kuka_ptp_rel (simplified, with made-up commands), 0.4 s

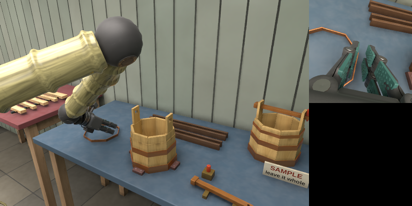R joints 113 24 47 133 26 70 123, 655 -2 63, 78 14 -61, 18 -98 0, 17. Torso joints 592. Camera 273 -903 563, 54 75 -37, 80 -59 -3

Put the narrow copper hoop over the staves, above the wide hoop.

PTP_REL {A1 -2.82, A2 -0.45, A3 -0.74, A4 -1.83, A5 -3.44, A6 -0.10, A7 0.79}
